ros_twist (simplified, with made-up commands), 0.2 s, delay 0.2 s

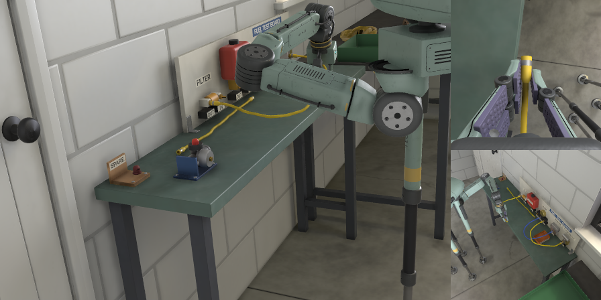R 210 -507 883, -16 -31 -94, -85 53 -3, 12. Base. Camera 865 1191 1361, -17 -92 -35, -97 22 -9

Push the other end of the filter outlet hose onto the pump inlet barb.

twist: {linear: {x: 0.059, y: -0.164, z: 0.007}, angular: {x: 0.10, y: -0.01, z: 1.05}}
gripper: {position: 0.000}
cmd_vel: {linear: {x: 0.000, y: 0.000}, angular: {z: 0.00}}
